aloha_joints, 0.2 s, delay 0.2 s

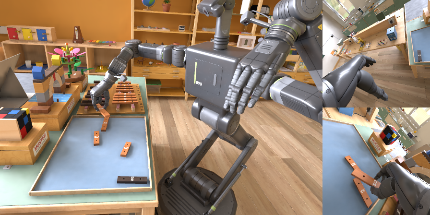R joints 91 77 -93 122 53 -63 60, 467 -331 110, -1 0 -100, 100 -9 -1, 10, tips 15 29 124, 16 64 126, 7 44 67, -10 41 60, -21 40 55. L joints 97 65 -37 112 82 -113 38, 416 342 402, 0 0 -100, -100 0 0, 96, tips 15 12 123, 21 -106 124, 4 -106 125, -13 -107 122, -28 -104 102. Torso joints 216. Base. Camera 862 548 586, -60 -67 -44, -76 65 7
[1.691, 1.130, -0.642, 1.947, 1.439, -1.970, 0.669, 1.00, 0.015, 0.012, 0.123, 0.021, -0.106, 0.124, 0.004, -0.106, 0.125, -0.013, -0.107, 0.122, -0.028, -0.104, 0.102, 1.595, 1.337, -1.620, 2.130, 0.929, -1.099, 1.055, 0.11, 0.015, 0.029, 0.124, 0.016, 0.064, 0.126, 0.007, 0.044, 0.067, -0.010, 0.041, 0.060, -0.021, 0.040, 0.055, 0.216, 0.000, 0.000, 0.000]

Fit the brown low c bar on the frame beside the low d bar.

[1.692, 1.130, -0.642, 1.947, 1.439, -1.971, 0.669, 1.00, 0.015, 0.012, 0.123, 0.021, -0.106, 0.124, 0.004, -0.106, 0.125, -0.013, -0.107, 0.122, -0.028, -0.104, 0.102, 1.589, 1.470, -1.608, 1.973, 1.276, -0.844, 0.388, 0.00, 0.016, 0.033, 0.124, 0.016, 0.059, 0.124, 0.007, 0.044, 0.067, -0.010, 0.041, 0.060, -0.021, 0.040, 0.055, 0.216, 0.000, 0.000, 0.000]
